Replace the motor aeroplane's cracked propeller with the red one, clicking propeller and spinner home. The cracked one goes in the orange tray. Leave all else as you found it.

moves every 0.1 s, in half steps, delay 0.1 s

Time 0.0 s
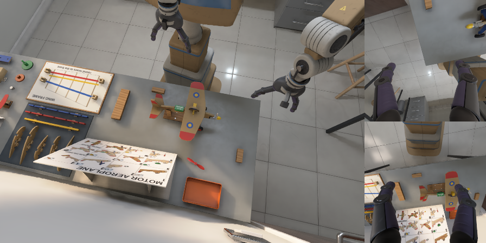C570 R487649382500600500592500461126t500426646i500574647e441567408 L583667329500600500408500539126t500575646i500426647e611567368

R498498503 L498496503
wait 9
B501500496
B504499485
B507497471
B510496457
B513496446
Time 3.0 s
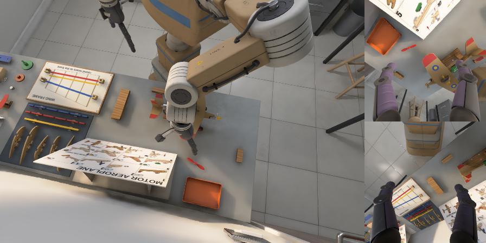C570 R440649391500600500560500420126t500426646i500574647e413567436 L497667297500600500440500580126t500575646i500426647e540567316

hold
hold
L505496506501486503500t500489500i500511500
L512494511501470506500t500488500i500512500
L522490515503446509500t500489500i500511500
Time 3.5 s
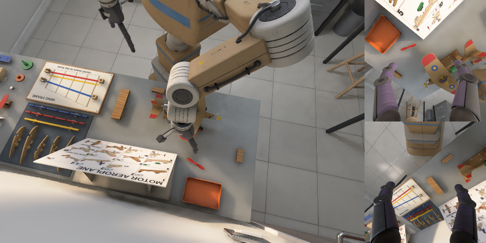C570 R440649390500600500560500420126t500426646i500574647e413567436 L498667298498600501431498573114t500565646i500435647e544568316

L531488519508426513500t500493500i500511500
L538488523512412515500t500494500i500511500
L539488521514408515500t500495500i500511500
L534488521517412514500t500494500i500511500e579556520
L530490520518422510500t500493500i500511496e558530525
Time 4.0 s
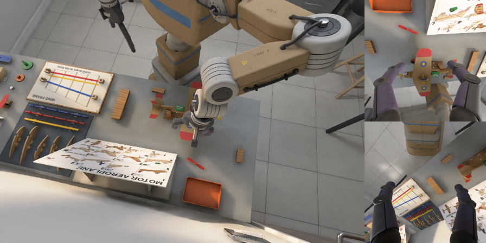C570 R441649391500600500560500420126t500426646i500574647e413567436 L506664302482598504402482503088t500555647i500451647e567581320

L530488523522420510500t500492499i500511491e553502536
L530488523525418512500t500492499i500513484
L531488521529414515500t500492497i500511488
L533490520533412515500t500492494i500511493
L531490519539412517500t500492491i500510498
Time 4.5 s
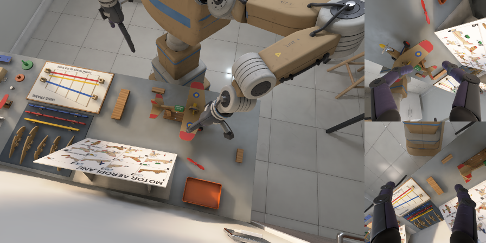C570 R440649391500600500560500420126t500426646i500574647e413567436 L514662307465593507433480428055t500542643i500470631e581577333

L526490518544414518500t500488487i500506499
L524490519548414518500t500490490i500506499
L522490517553416519500t500492494
L520492516554420520500t500495498i500503500
L520492516559424520500t500495500
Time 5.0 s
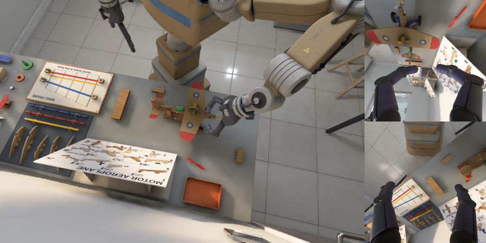C570 R440649391500600500560500420126t500426646i500574647e413567436 L519660311442581510507517402032t500527630i500479630e591578347

L518492517563430521500t500495500
L518492517567432519500i500502499
L519494515571436520500t500495498i500506497e525542531
L519494515574440519500t500500499i500502499
L520494516580446518500t500497499i500505498
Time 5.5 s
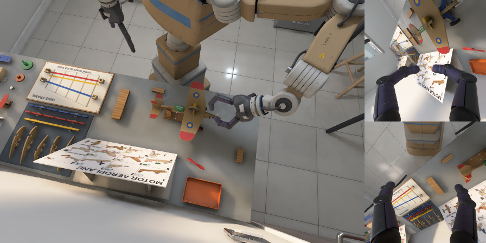C570 R440649391500600500560500420126t500426646i500574647e413568436 L524658315421560512548573452021t500521629i500483629e598587357

L520494516582450517500t500500501i500497502
L522496515585454517500
L525498517590460517500
L526498518590466517500
L526498518591472516500
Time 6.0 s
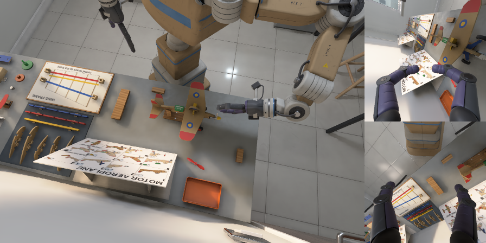C570 R440649391500600500560500420126t500426646i500574647e413568436 L530657319407534515537584541024t500521630i500480631e601600362

L528498519592478514500
L533498520595484514500
L535498519589490512500
L538498519581496509500
L539496517563498507500
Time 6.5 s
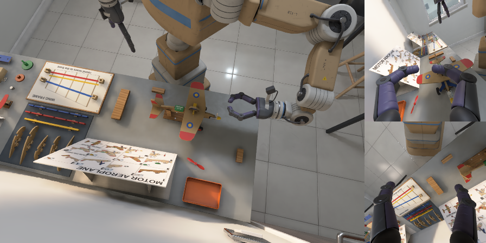C570 R440649391500600500560500420126t500426646i500574647e413568436 L539657324402507519520525595024t500521630i500480631e600608359

L537496513541500504500
L528496512525502502500
L518496510516502501500
L510496507510502500500
L505498506506502499500
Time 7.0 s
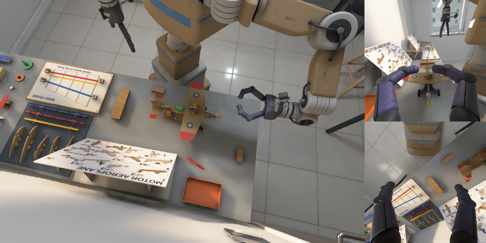C570 R440649391500600500560500420126t500426646i500574647e413568436 L546656325402500520520501598024t500521630i500480631e599606354

hold
hold
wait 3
L501494506
L500494507
hold
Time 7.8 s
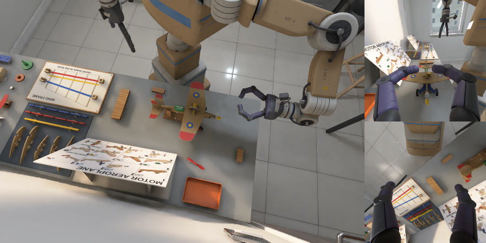C570 R440649391500600500560500420126t500426646i500574647e413568436 L546656326402500521521500598024t500521630i500480631e599605354

hold
hold
R501502503 L499500502
R501512503e498524492 L501510503e495516487
R499524504e497544491 L501522503e494528484
R499534504e498554492 L501532503e495538487
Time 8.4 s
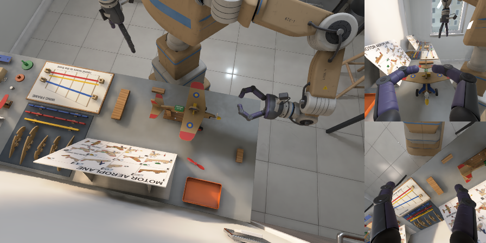C570 R440652391500600500560500420126t500426646i500574647e412573435 L546658326402500521521500598024t500521630i500480631e598608352

R501542503e498558492 L499542504e493546488
R502552504e498564489 L499550504e491552484
R502554504e498562489 L499552502e491552484
R499544504e500548493 L499544502e493544488
R499538504e502540497 L499536504e494540491
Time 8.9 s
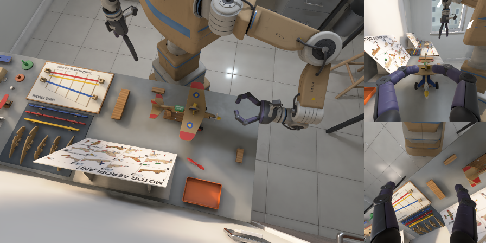C570 R440665391500600500560500420126t500426646i500574647e410588434 L546672326402500521521500598024t500521630i500480631e597621350

R499536504e504540498 L499534504e496540492
R501540503e503544495 L501540503e494544491
R501542503e503544495 L501542503e494544491
R501542503e502542497 L501540503e494544491
R501544503e501544496 L501540503e494544491
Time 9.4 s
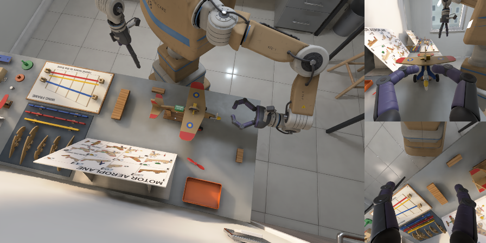C570 R440677391500600500560500420126t500426646i500574647e410600433 L546683326402500521521500598024t500521630i500480631e596632348

R501542503e501544496 L499540504e494544491
R501540503e501542496 L499540504e494542491
R501536503e501540496 L501536503e494540491
R501534503e502538497 L499532502e494538491
R501538506e502540497 L499536502e494542491
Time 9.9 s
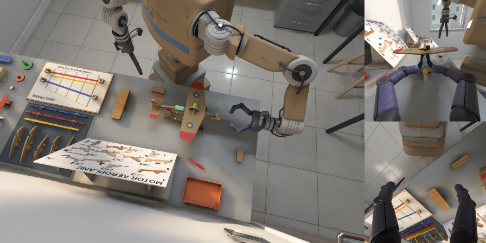C570 R440688390500600500560500420126t500426646i500574647e409611433 L546695326402500521521500598024t500521630i500480631e595643347

R501536506e502540497 L501536503e494542491
R501526503e504534498 L501528503e494534491
R501518503e504522498 L499516504
Re504508498 L499504504
hold
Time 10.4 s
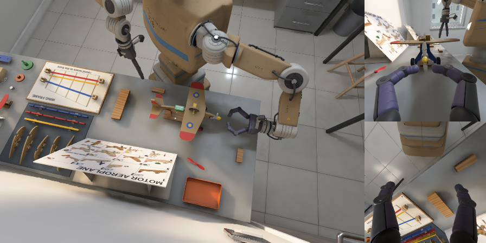C570 R440696391500600500560500420126t500426646i500574647e409618433 L546702326402500521521500598024t500521630i500480631e594650346

hold
hold
L485498504
R501498503 L471498507
L461498507
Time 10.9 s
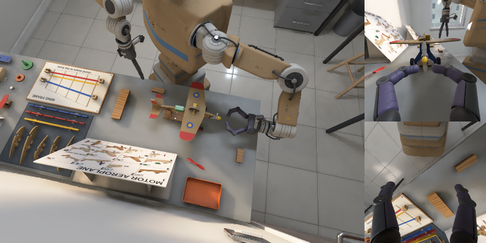C570 R440696391500600500560500420126t500426646i500574647e409618433 L543702327402500521521500598024t500521630i500480631e595652348

L458498508501500503500
L467498509
L478498507
L487498505e505512518
L492498504
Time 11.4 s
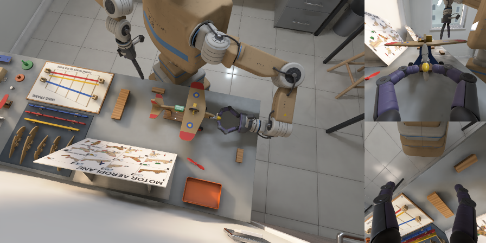C570 R440696391500600500560500420126t500426646i500574647e409618433 L535703328402499521521500598024t500521630i500480631e597660356

hold
L499496502
hold
hold
L501496503499500497500t500494500i500505500
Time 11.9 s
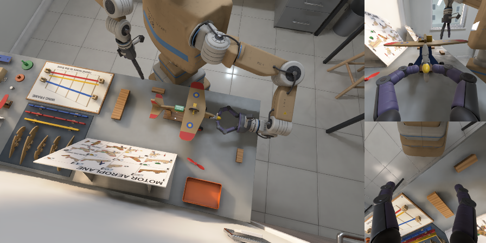C570 R440696391500600500560500420126t500426646i500574647e409618433 L535703328402499521521500598024t500521630i500480631e597660357

hold
Li500505500
Lt500497500i500505500
Lt500503500i500505500
Lt500502500i500501499
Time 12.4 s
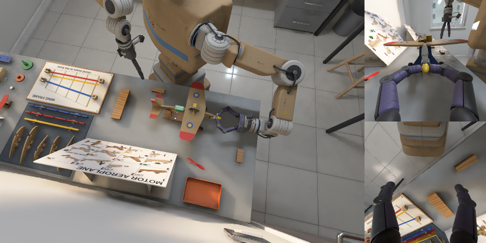C570 R440696391500600500560500420126t500426646i500574647e409618433 L535703328402500521521500598013t500516630i500487631e597660357

Lt500496497i500507495
Lt500490495i500514491
Lt500487493i500518488
Lt500489494
Lt500488494i500519489
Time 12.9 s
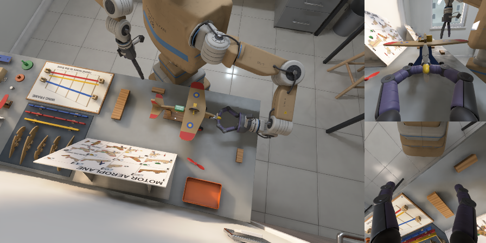C570 R440696391500600500560500420126t500426646i500574647e409618433 L535703328402500521521500598009t500514629i500488629e597660357

hold
hold
L502496501i500519488
L504496501
L506496502
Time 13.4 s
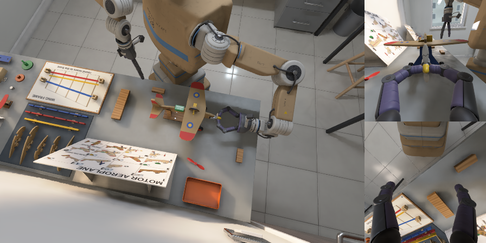C570 R440696391500600500560500420126t500426646i500574647e409618433 L535703328402500521521500598009t500514629i500489630e597660357

L509496501
L509498501
L509498501
L506496502
L503496502
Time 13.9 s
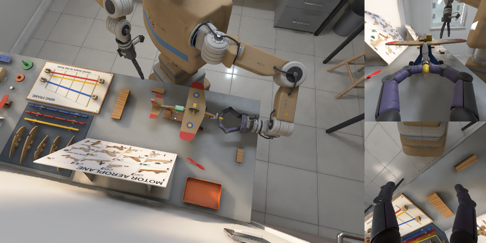C570 R440696391500600500560500420126t500426646i500574647e409618433 L538703327402500521521500598009t500514629i500489630e597657354

hold
hold
hold
L517496500t500492495i500515491
L537496496498500499500t500494497i500511494
L552494487496504488500t500495498i500509495
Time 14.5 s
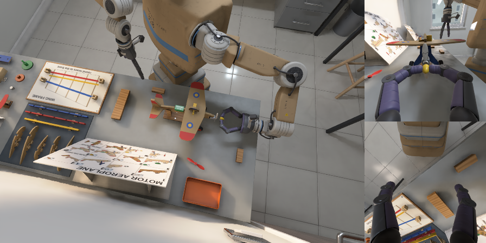C570 R440696391500600500560500420126t500426646i500574647e409618433 L541702327402501521521500598009t500514629i500489630e596653350

L561488481491508474500t500496498i500507496
L553482478486514459500t500497498i500506496
L539480478484516445500i500506497
L528484480481514439500i500505497
L520490485479510435500
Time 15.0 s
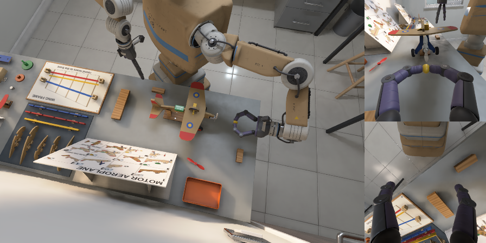C570 R440696391500600500560500420126t500426646i500574647e409618433 L554701321412537528531501595010t500515630i500488630e591632344

L515496488477506434500i500506497e512452557
L513500492477504434500
L507506493475502434500t500496498i500507496
L504510493473502436500t500495498i500508496
L504516493473502436500
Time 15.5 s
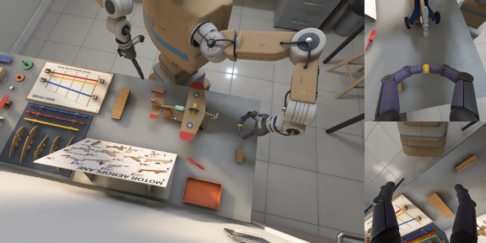C570 R440696391500600500560500420126t500426646i500574647e409618433 L558703317452586518536500593010t500515629i500488630e593622359

L503524495473504436500
L502538497478504447500
L502550497482504459500
L503552499489504478500
L501548503
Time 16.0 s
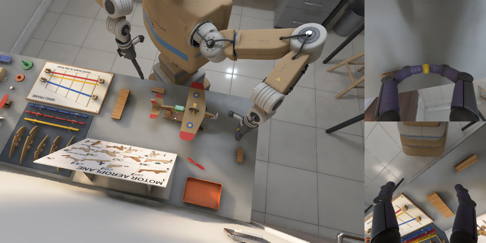C570 R440696391500600500560500420126t500426646i500574647e409618433 L560714315498600501540500592010t500515630i500488630e591621353

L499534504
L501518503
L501510503
L501504503i500507497
L501500503
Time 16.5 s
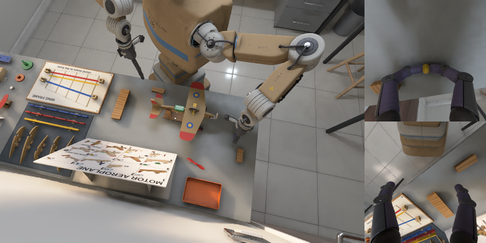C570 R440696391500600500560500420126t500426646i500574647e409618433 L560721315500600500540500592010t500515630i500488630e591624351

hold
hold
Lt500497498i500505498
Lt500499499i500502499
Lt500501500i500499500
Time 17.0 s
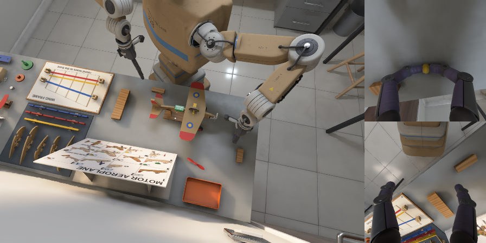C570 R440696391500600500560500420126t500426646i500574647e409618433 L560722315500600500540500592011t500515630i500488630e591624351

Lt500503500i500497500
Lt500505500i500495499
Lt500506500i500493500
Lt500503500
hold
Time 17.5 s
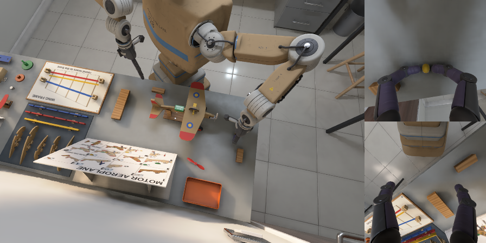C570 R440696391500600500560500420126t500426646i500574647e409618433 L560722315500600500540500592024t500521630i500481630e591624351

Lt500499500i500499500
hold
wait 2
L499486502
L499470502
L501452503
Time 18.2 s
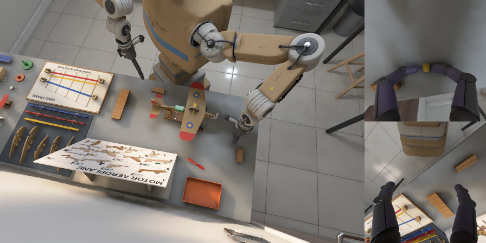C570 R440696391500600500560500420126t500426646i500574647e409618433 L560719315500600500540500592024t500521630i500480630e591623352

L499440504501498506500
L496440507506496523500
L493446510511494541500
L490456510513494555500
L489468512516492562500
